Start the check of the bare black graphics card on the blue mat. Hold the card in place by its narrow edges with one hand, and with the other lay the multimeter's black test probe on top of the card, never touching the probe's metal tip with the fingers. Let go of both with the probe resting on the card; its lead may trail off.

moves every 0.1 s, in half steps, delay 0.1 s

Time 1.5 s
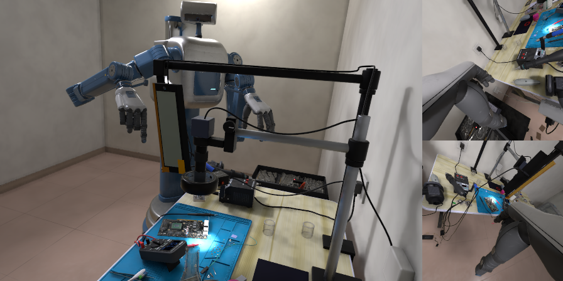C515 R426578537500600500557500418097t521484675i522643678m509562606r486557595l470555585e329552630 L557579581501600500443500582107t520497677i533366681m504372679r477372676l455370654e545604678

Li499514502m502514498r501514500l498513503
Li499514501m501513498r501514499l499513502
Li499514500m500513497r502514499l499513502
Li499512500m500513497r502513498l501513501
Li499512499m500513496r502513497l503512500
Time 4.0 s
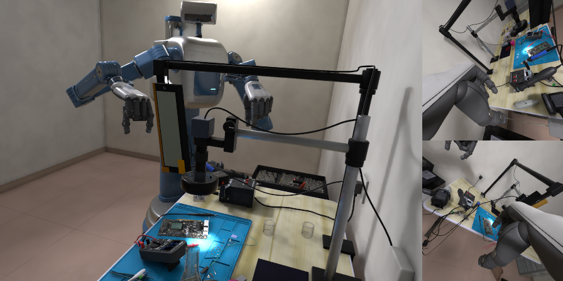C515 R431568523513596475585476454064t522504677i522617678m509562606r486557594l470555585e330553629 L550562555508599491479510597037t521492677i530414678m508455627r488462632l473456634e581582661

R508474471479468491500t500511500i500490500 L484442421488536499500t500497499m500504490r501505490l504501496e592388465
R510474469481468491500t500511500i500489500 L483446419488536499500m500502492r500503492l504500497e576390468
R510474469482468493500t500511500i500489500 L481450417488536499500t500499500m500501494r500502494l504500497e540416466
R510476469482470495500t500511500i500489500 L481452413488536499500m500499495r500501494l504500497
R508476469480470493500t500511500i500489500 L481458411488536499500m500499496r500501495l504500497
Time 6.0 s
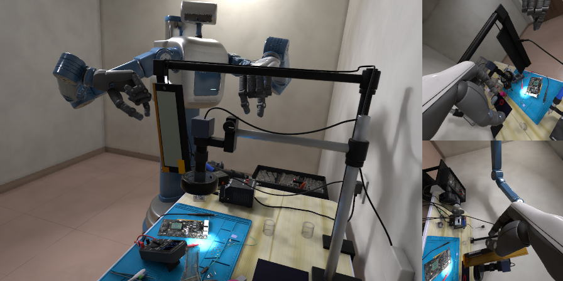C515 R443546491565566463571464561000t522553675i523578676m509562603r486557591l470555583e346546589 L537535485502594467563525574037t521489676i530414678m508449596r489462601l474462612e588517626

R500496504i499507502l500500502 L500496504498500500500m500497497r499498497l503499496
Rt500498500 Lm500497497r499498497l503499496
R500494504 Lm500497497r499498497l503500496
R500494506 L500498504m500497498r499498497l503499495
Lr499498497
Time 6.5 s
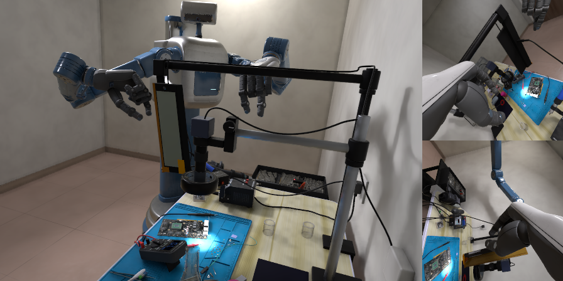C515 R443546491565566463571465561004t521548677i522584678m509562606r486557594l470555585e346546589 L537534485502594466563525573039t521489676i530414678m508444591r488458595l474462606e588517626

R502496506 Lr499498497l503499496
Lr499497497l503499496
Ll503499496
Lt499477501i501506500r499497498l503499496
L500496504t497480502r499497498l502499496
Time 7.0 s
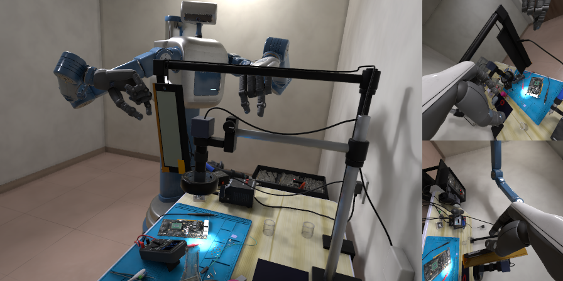C515 R443545492565566463571465561004t521548676i522584678m509562606r486557594l470555585e346546589 L537535485502594466563525573039t521489677i530414678m508443591r487454590l474460600e588517626

Lt498481501i500506500r499497498l502499496
Lt501480499i499506500r500497497l502499496
Lt502482499i499503500r500497497l502499496
Lt502487499i500502500r499497498l502498496
Lr499497498l502498497
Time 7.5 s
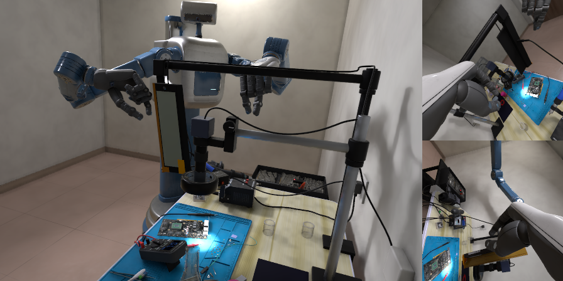C515 R443545492565566463571465561004t521548676i522584678m509562606r486557594l470555585e346546589 L537534485502594466563525573000t521454677i529423678m508443591r487449585l474459595e588517626

Ll502498497
Ll501498496
hold
Ll501498496
Ll501498496
hold
Ll501498497
Ll501498497
Ll501498497
Ll501498497
L500496506l501498497
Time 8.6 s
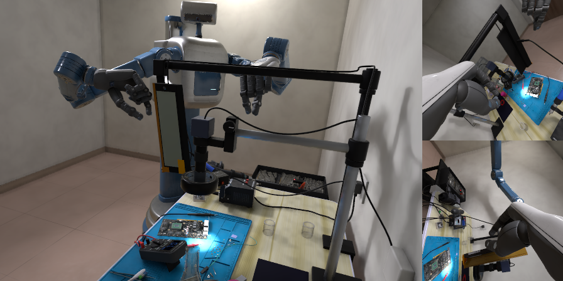C515 R443545492565566463571465561004t521548676i522584678m509562606r486557594l470555585e346546589 L537534485502594466563525573000t521451677i530423678m508443591r486447583l472453584e588517626

Ll501498497
L502496504l500498497
Ll500498498
R500502504 L500500504l500498498
R500508504e506510494 L498508504l500497498e488510493
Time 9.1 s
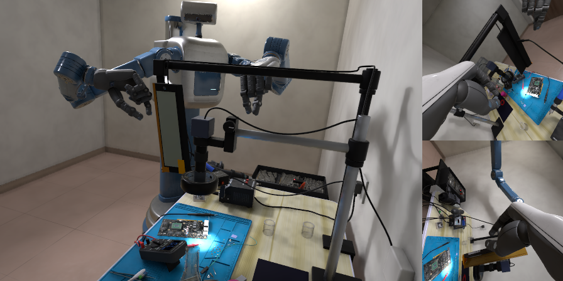C515 R443545492565566463571465561004t521548676i522584678m509562606r486557594l470555585e346546589 L537534485502594466563525573000t521451677i530423678m508443591r486447583l471450580e589517627

R500518504e504520494 L500518504e488520493
R500526504e504530494 L500528504l500498498e488528493
R500534504e504536494 L500534504e490534495
R500542504e504542494 L500542504e490540495
R500550504e506548496 L500550504e490548495
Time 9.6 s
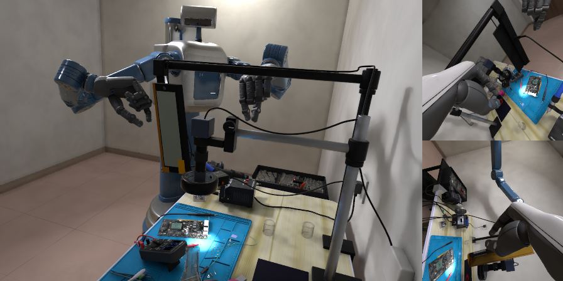C515 R443553492565566463571465561004t521548676i522584678m509562606r486557594l470555585e346552590 L537542485502594466563525573000t521451677i530423678m508443591r486447584l470447578e588523627

R500550504e506548496 L502550504e488548495
R500544504e506544496 L500544504e488544495
R500536504e504536494 L500536504e490538495
R500530504e502534492 L500532504e490534493
R500538504e504540492 L500538504e490540493
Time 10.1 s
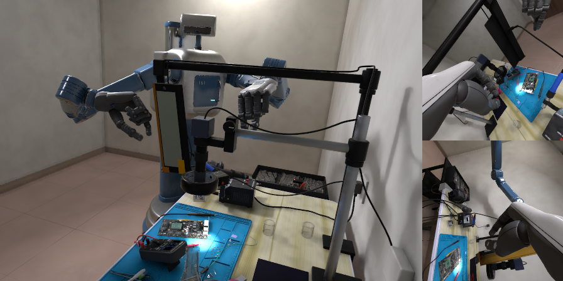C515 R443565492565566463571464561004t521548676i522584678m509562606r486557594l470555585e346564590 L537554485502594466563525573000t521451677i530423678m508443591r486447584l470447577e588535627

R500544504e504544494 L500544504e488544495
R500542504e504542494 L500542504e488542495
R500536504e504540494 L500536504e490538495
R500534504e504540494 L500536504e490538495
R500536504e504540494 L500536504e490538495
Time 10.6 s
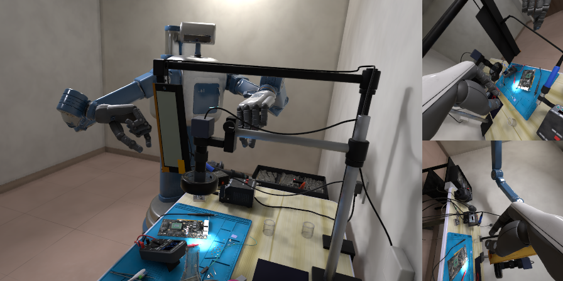C515 R443576492565566463571465561004t521548676i522584678m509562606r486557594l470555585e346575590 L537565485502594466563525573000t521451677i530423678m508443591r486447584l470447577e589546627

R500540504e504540494 L500540504e490542495
R500542504e504540494 L500540504e490542495
R500540502e504540494 L500540504e490540495
R500536502e504540494 L500536502e490538495
R500536504e504540494 L500536504e490540493
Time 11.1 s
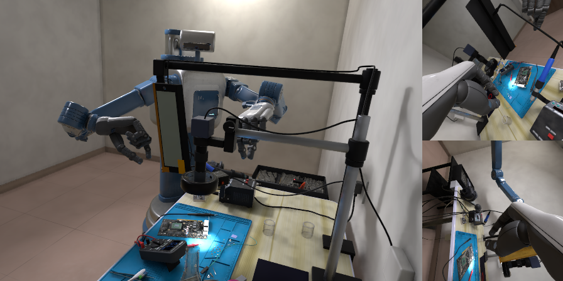C515 R443587492565566463571465561004t521548676i522584678m509562606r486557594l470555585e346585590 L537575485502594466563525573000t521451677i530423678m508443591r486447584l470447577e589557627

R500538504e504542494 L500540504e490542495
R500538504e504540494 L500540504e490542495
R500540504e504540494 L500540502e490542495
R500540504e504542496 L500540504e490542495
R500538504e504540494 L500538504e490540495
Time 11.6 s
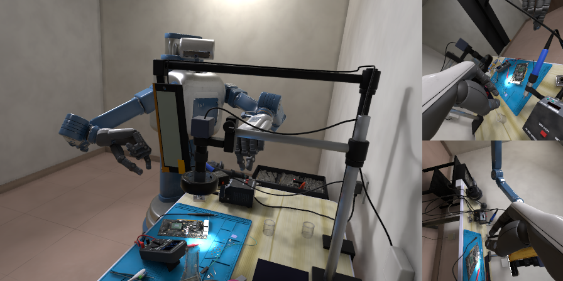C515 R443597492565566463571465561004t521548676i522584678m509562606r486557594l470555585e346596590 L537586485502594466563525573000t521451677i530423678m508443591r486447584l470447577e588568627

R500536502e504538494 L500536504e492538494
R500536502e502538494 L500534504e490536495
R500538504e504540494 L500538504e490540495
R500538504e504540496 L502538502e490540495
R500538504e504540496 L500538502e490538495
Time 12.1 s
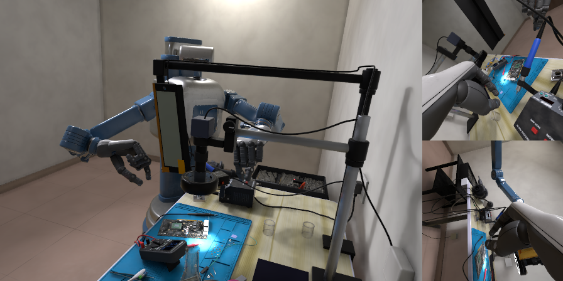C515 R443608492565566463571465561004t521548676i522584678m509562606r486557594l470555585e346607590 L537597485502594466563525573000t521451677i530423678m508443591r486447584l470447577e588578627

R500536502e504538494 L500536504e492538494
R500534502e502538494 L500534504e492538494
R500530504e502536492 L500530504e492536494
R502524504e502532492 L500524502e490530493
R500514504e502522494 L500514502e490520495
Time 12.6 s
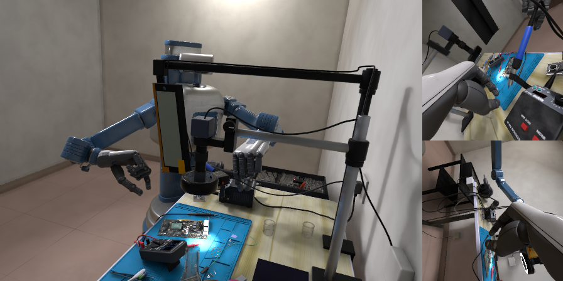C515 R443618492565566463571465561004t521548676i522584678m509562606r486557594l470555585e346617590 L537606485502594466563525573000t521451677i530423678m508443591r486447584l470447577e588588627

R500506504 L500506504
hold
L500498504
R500498502
hold
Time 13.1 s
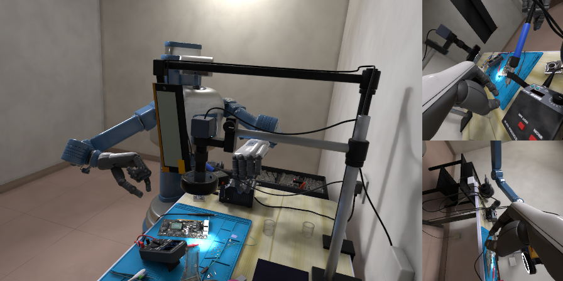C515 R443619492565566463571465561004t521548676i522584678m509562606r486557594l470555585e346620589 L537608485502594466563525573000t521451677i530423678m508443591r486447584l470447577e588591626

hold
R516498497494492498500 L498498498500502498500
R537500490488482497500 L493498490500502496500e479482487
R551504483486476497500e537480444 L489500483498502494500e477474483
R551504481486476497500e543480444 L491500482498504492500e477474481
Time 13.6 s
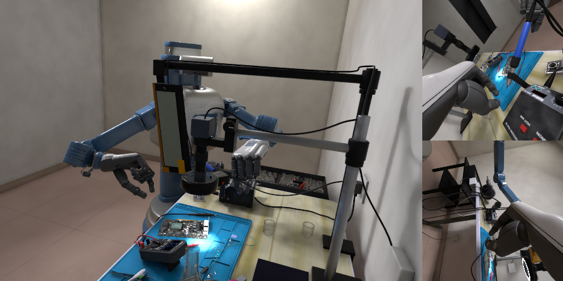C515 R448619490569563465565467568004t521548676i522584678m509562606r486557594l470555585e349619586 L536608483503594466564524573000t521451677i530423678m508443591r486447584l470447577e587589625

R549502483484476497500e553496445 L489498485498504494500e473476483
R549500483484476497500e567510444 L487496483498504494500e471472480
R553502483484476497500e571510442 L485500479498504492500e465470482
R555502481484474497500e575504442 L483500477497504490500e459466480
R559502479482472497500e589506439 L475502477497506490500e453466479
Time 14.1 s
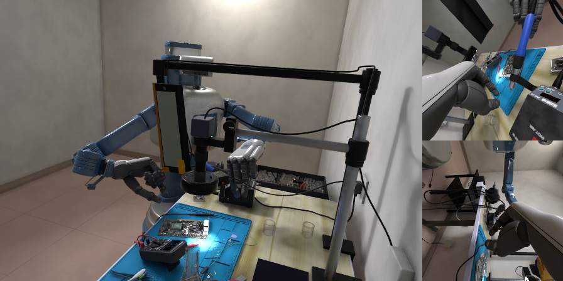C515 R462620485578557473547476585004t521548676i522584678m509562606r486557594l470555585e361618572 L533609478508593464568521570000t521451677i530423678m508443591r486447584l470447577e582582622

R565502476482472495500e599506438 L471502480495506490500e453468481
R573506476482470495500 L465506484495506490500e453472481
R577510476482470497500 L465506488496504492500e457476482
R577510478482474499500 L465506492498504492500
R571510482486480499500 L472504494498504492500
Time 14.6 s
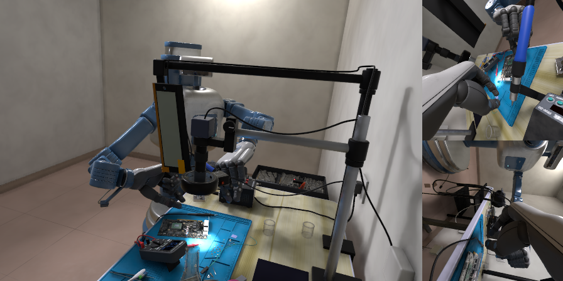C515 R480622479586550488521489597004t521548676i522584678m509562606r486557594l470555585e386618557 L525610472514591462573516566000t521451677i530423678m508443591r486447584l470447577e572573618

R561512487488484499500 L472504496498504494500
R553512489490488501500 L478502495498504494500
R543508490492490500500 L480502499
R534506492494492500500 L486500501498502496500
R518502497e532490490 L492500502e484470497
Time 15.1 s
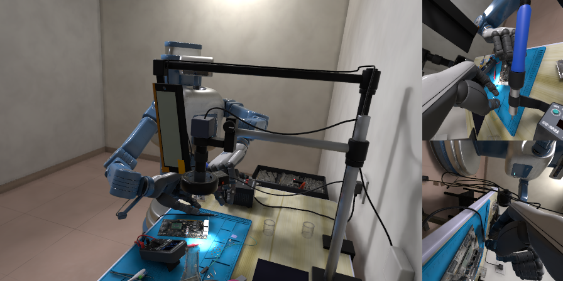C515 R495625476588548496507497600004t521548676i522584678m509562606r486557594l470555585e406615549 L520612470518590461576513564000t521451677i530423678m508443591r486447584l470447577e565572616

Re510492495
R498496504
R498496504498502500500
hold
hold
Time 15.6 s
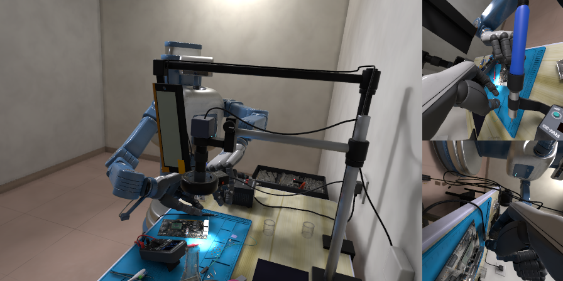C515 R496626475587548495506498600004t521548676i522584678m509562606r486557594l470555585e407614548 L519612469518590460576513564000t521451677i530423678m508443591r486447584l470447577e565567616

R500504506500500492500
R498510508499500486500
R498516508499500486500 L500496504
R498514504499500488500
R500512502
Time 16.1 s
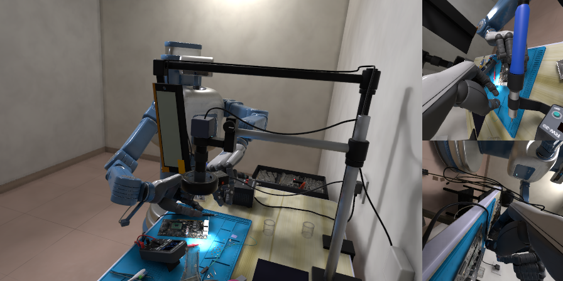C515 R496628476591541495506498600004t521548676i522584678m509562606r486557594l470555585e406617550 L519612469518590460576513563000t521451677i530423678m508443591r486447584l470447577e565567616

R500510502
R502506504
R500504504
hold
hold
R502502500t500502500i500499500
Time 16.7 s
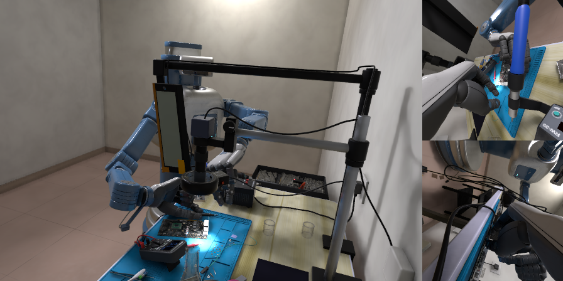C515 R496630476592539495506498600004t521548676i522584678m509562606r486557594l470555585e406619551 L519612469518590460576513563000t521451677i530423678m508443591r486447584l470447577e565567616

R502502498t500505500i501495500
R502504496i500499500
R502504496t500504500
Rt500504500 L500498504
Rt500504500
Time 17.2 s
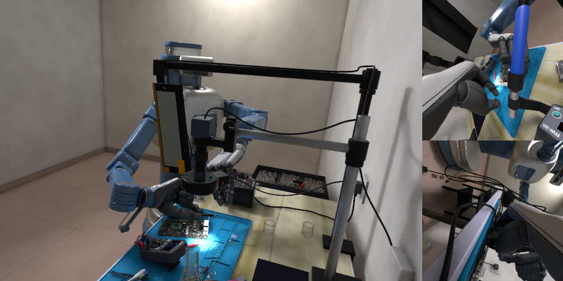C515 R496630475592539496506498600000t521553677i522587679m509562606r486557594l470555585e408618550 L519612469518590460576513563000t521451677i530423678m508443591r486447584l470447577e565567616

R502502500t500504500
Rt500504500
Rt500500499i501494499
Rt501504498i502489497m500499498r500500498l500500498
R502500502t501508497i503485496m500499495r500500496l501500496
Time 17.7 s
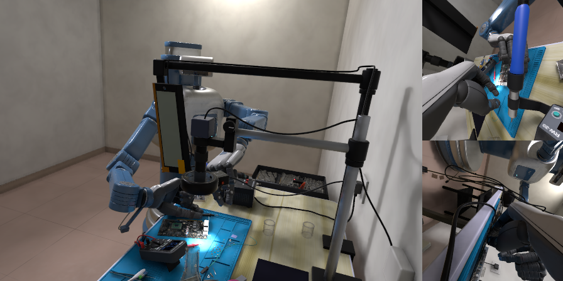C515 R496630475592539496506498600000t521558676i522585679m509562606r486557594l470555585e408618550 L519612469518590460576513564000t521451677i530423678m508443591r486447584l470447577e565568616

R500494502498502500500t501510497i502486496r500500496l501501496
R498486502m500500495r500500496l501501496
R494480502m500500495r500500496l501501496
R488470503t501506498i501493498r500500496
R484466505t501503499i501496499m500500496r500501496l500501497
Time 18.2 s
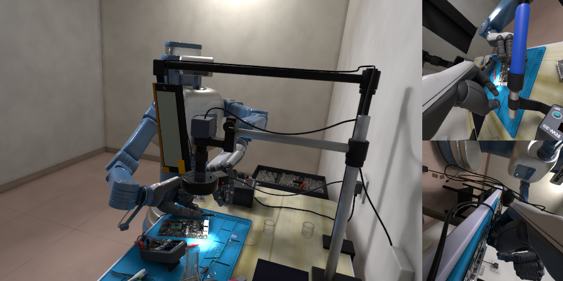C515 R495628474592539495506498600000t521558676i523581678m509562598r486557587l470557578e407618550 L519612469518590460576513564000t521451677i530423678m508443591r486447584l470447577e565567616

R488474505m500500496r500501496l500501497
Rt500504499m500500496r499501497
Ri500496498m500501497r499502498l500501499
hold
hold
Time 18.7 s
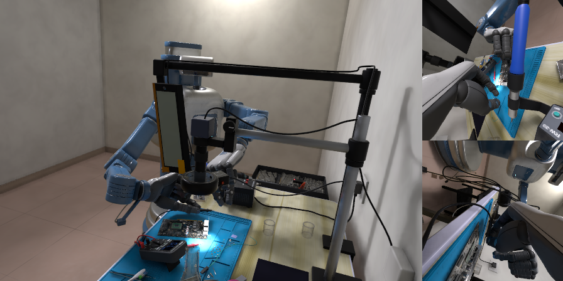C515 R494625475592539495507499600000t522557676i523582678m509563593r486559583l469558575e406617550 L519612469518590460576513564000t521451677i530423678m508443591r486447584l470447577e565567616

hold
R488496499500502500500 L496498506
R474496493502506502500 L490502507500502500500
R461494488502510502500 L480506507
R459494486502510502500 L474510507500504500500
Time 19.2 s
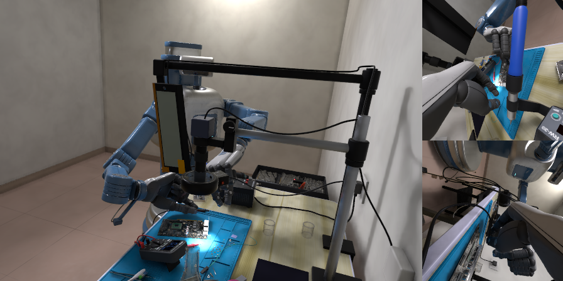C515 R490625473591540493509498600000t522558676i522582678m509563592r486559582l469558575e404616550 L518613470518590460577513563000t521451677i530423678m508443591r486447584l470447577e565568616

R459496484500512502500 L470512508500504500500
R463498480500514502500 L470516508502506500500
R468500474500514500500 L470520506
R480500471500514500500t501505498 L472524506
R490504472500512500500 L478526505
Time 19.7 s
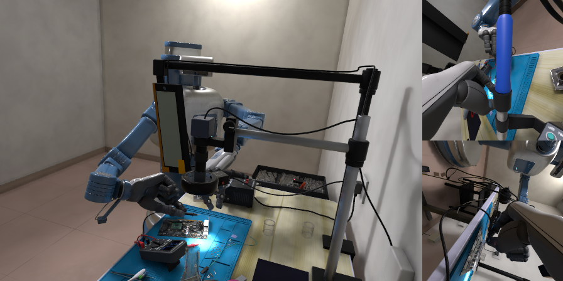C515 R480625467590541483520497598000t522558676i522582678m509563592r486559582l469558575e398616552 L510618470517590460579512560000t521451677i530423678m508443591r486447584l470447577e560570615

R495502476500512500500t500506498i501494498m500500499r500501499l500500499 L484524505
R495500480500510500500t500507498i501493498m500500498r500502498l500501498 L490518505
R495500486498508500500t500506498i501494498 L492514504
R498498494t500504499i500496499
Rm500500501l501499501 L498500506
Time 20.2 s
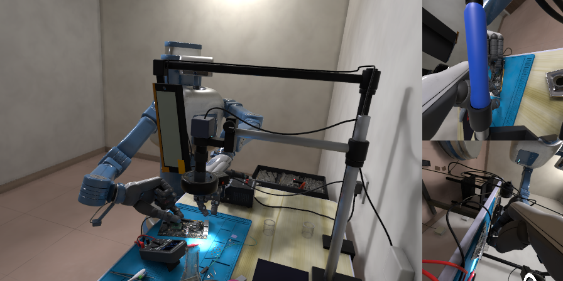C515 R479626460588540476528497596000t522558676i522582678m509563591r486561581l469559573e399615551 L506624470517590460579512560000t521451677i530423678m508443591r486447584l470447577e558574614

Ri501496499r500499501
hold
L500498504
L500502502
L502508500
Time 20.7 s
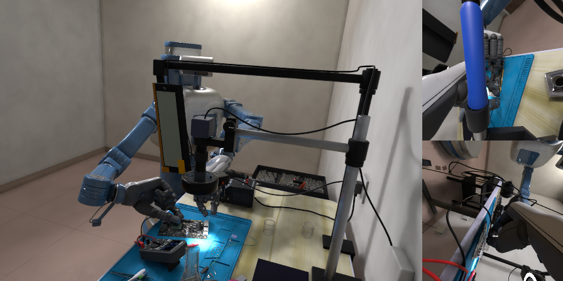C515 R479626460588540475528497596000t522558676i523583678m509563592r486560582l469558574e398615551 L506624470517590460579512560000t521451677i530423678m508443591r486447584l470447577e558574614

L502512500
L502512502
L500508502
L502504502
L500500502
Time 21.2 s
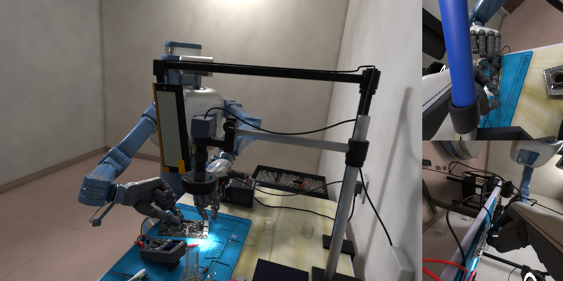C515 R479626460588540475528497596000t522558676i523583678m509563592r486560582l469558574e398615551 L507627469517590461579512560000t521451677i530423678m508443591r486447584l470447577e557576614

Lt500501500
R500498502
Lt500501500
Lt500498500
Lt499499500
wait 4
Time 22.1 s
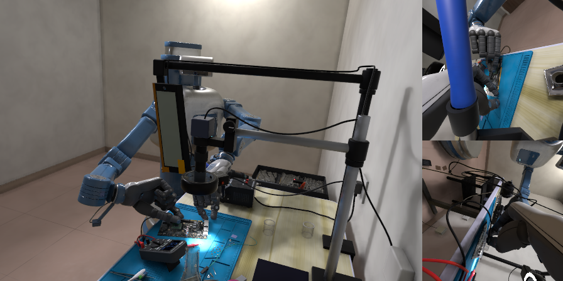C515 R479626460588540475528497596000t522558676i523583678m509563592r486560582l469558574e399615551 L506628469517590461579512560000t520451677i530423678m508443591r486447584l470447577e556576614

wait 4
L502496504
L504494504t500499500
hold
Lt501500500
hold
hold
L500496506
hold
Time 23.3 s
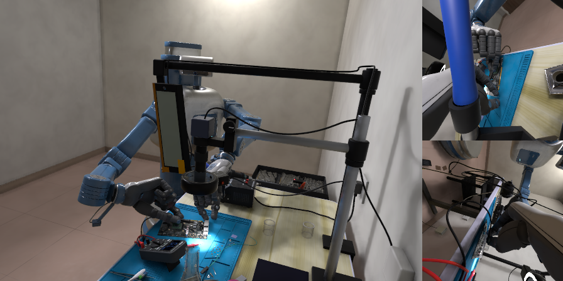C515 R479626460588540475528497596000t522558676i523583678m509563592r486560582l469558574e399615551 L507627469517590460579512560000t521451677i530423678m508443591r486447584l470447577e556576614

hold
hold
Lt499499500
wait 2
Lt500499500
Lt500498500
hold
Lt500498500
Lt501498500
Lt501497500
Lt501497500
Lt501496499
Lt501496499
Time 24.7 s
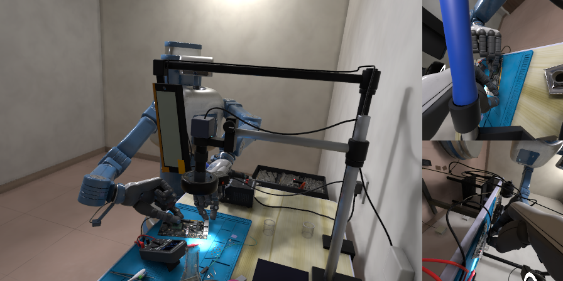C515 R479626460588540475528497596000t522558676i523583678m509563592r486560582l469558574e399615551 L507627469517590460579512560000t521445677i530423678m508443591r486447584l470447577e556576614

Lt501495499
Lt501495499
Lt500495499
Lt500495498
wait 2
Lt501496499i500503499
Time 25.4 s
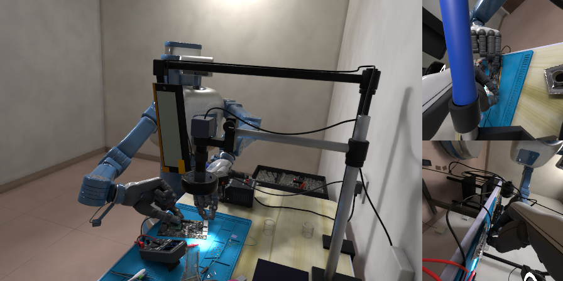C515 R479626460588540475528497596000t522558676i523583678m509563592r486560582l469558574e399615551 L507627469517590460579512560000t522440675i530421679m508443591r486447584l470447577e556576614

hold
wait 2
R498502502
R498506500
R498508500e510492495
R500506502
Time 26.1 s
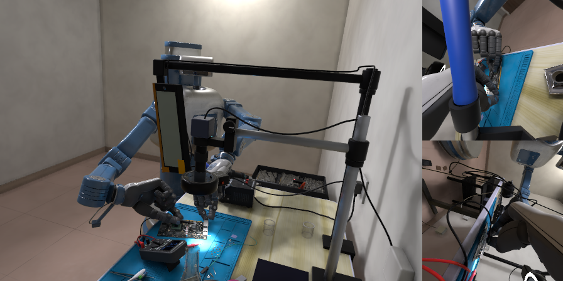C515 R478627460588540475528497596000t522558676i523583678m509563592r486560582l469558574e399615551 L507627469517590460579512560000t522440675i530421679m508443591r486447584l470447577e556576614

R498504502
R500502504
R500500504
hold
hold
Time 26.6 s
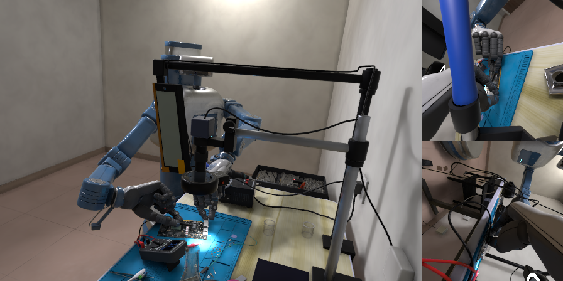C515 R478629459588540475528497596000t521558676i523583678m509563592r486560582l469558574e399615551 L507627469517590460579512560000t522440675i530422679m508443591r486447584l470447577e556576614

Rt501503499i500497499m500500501
Rt500501500i500499500m500500501
R500498504t500499500i500501500m500500499
Rm500500499
Rt500499500i500501500
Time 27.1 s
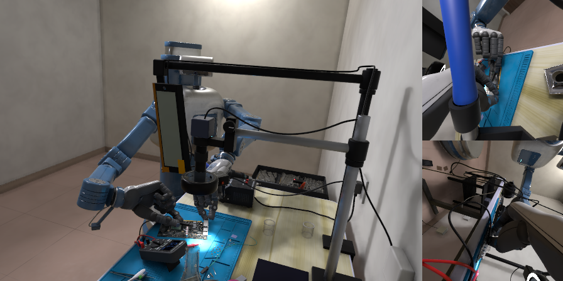C515 R478629459588540475528497596000t521558676i523584679m509563592r486560582l469558574e398615551 L507627469517590460579512560000t522440675i530422679m508443591r486447584l470447577e556576614

Rt501499500i500501500
Rt501496500i500503500
Rt501494500i499504500
Rt501494500
Ri500501500
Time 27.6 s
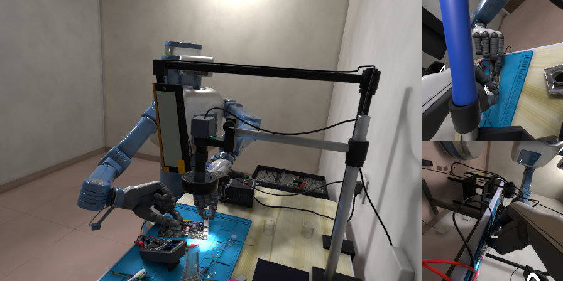C515 R478629459588540475528497596000t520555676i523587678m509563591r486560582l469558574e398615551 L507627469517590460579512560000t522439675i530421679m508443591r486447584l470447577e556576614

Rt501497501i500499500
Rt502498501i500498500
hold
R500494502
R500492502t502500500
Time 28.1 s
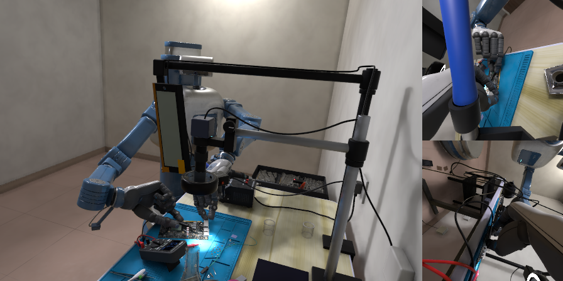C515 R478629459588540475528497596003t520550676i522587679m509563591r486560582l469558574e398615551 L507627469517590460579512560000t522439675i530421679m508443591r486447584l470447577e556576614

R498486504t502501500
R496482504
R492476504t499500500m500500503r500499502l500499502
R490474505t499497500r500497504l501498505
R492480504m499499510r500496505l500499505
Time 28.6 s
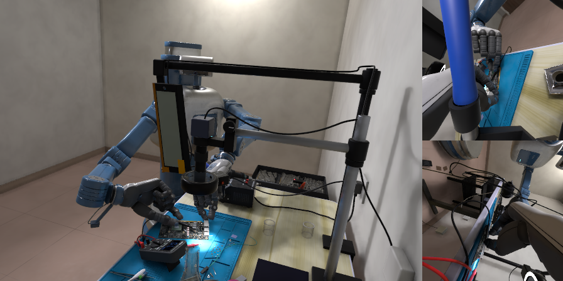C515 R478626459588541475528497596002t522551676i522587679m510563592r486560582l469558575e398614551 L507627469517590460579512560000t522439675i530421679m508443591r486447584l470447577e556576614

Rt500497500r500497505l500499503
Rm499501506r500500503l500500502
Rm500500503r500500503l501500502
Rm500500503r500500503l501500502
Rr500500503l501500502
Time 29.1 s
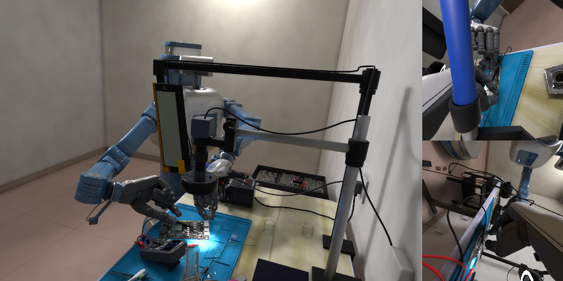C515 R477624459588541475528497596006t522547676i522586679m509563602r486556589l469556580e397613551 L507627469517590460579512560000t522439675i530421679m508443591r486447584l470447577e556576614

Rm500500502l500500502
Rm500500502r500501502l500500502 Lt501501500i500499500
Rr500501502 Lt503501500
Rl501499501 Lt503501500
Rl501499501 Lt502501500i500499500
Lt501501500
Lt499501500
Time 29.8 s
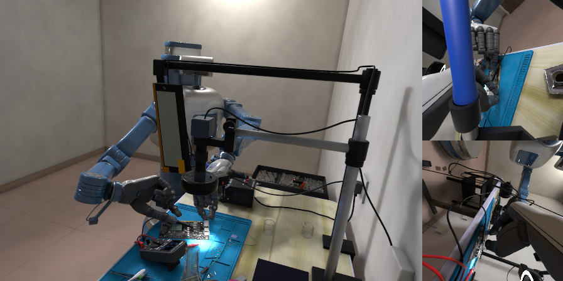C515 R477624459588540475528497596005t522547676i522586678m509562606r486557594l470555584e397613551 L507627469517590460579512560000t524442676i530419679m508443591r486447584l470447577e556576614

Lt498502500i500499500
Lt498502500
Lt499503500
Lt499503501
Lt499504501
hold
Lt500502500
R498496504t500498501i500502500 L500494506t500502500
R490492505t500494500i499505499 L500486508t500502500
R478486507t500491500i499508499 L501474510
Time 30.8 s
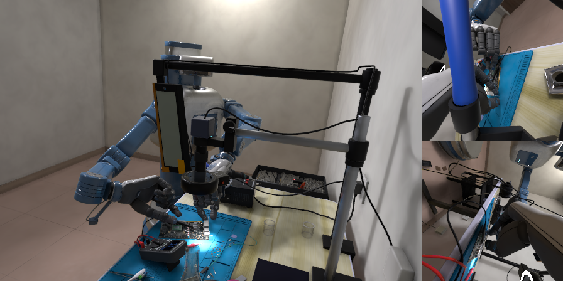C515 R476624459588540475528497596006t522547676i522586678m509562606r486557594l470555584e397613551 L507627469517590460579512560000t521448677i530419679m508443591r486447584l470447577e556576614

R467478510t500491500i499509500 L503460512
R459476512500502500500 L509454514e502480498
R453478519500504500500t500497500 L527454513
R445480523500508500500 L547458513500500502500
R438484532500510500500e428508536 L561460519500500504500
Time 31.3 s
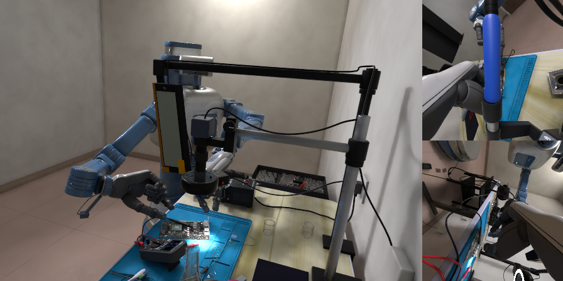C515 R468620461588541474530497595021t521537677i522596678m509562606r486557594l470555584e390613553 L509619471517590460579512560000t521450677i530419679m508443591r486447584l470447577e561571615

R430484536500512500500 L571462524500496506500
R428486538500514500500 L572464532503494510500e563492522
R432486538500514498500 L570470538503492512500
R440488533500512498500 L564476538505490512500
R448490531502510498500 L556480535505490512500e549490521
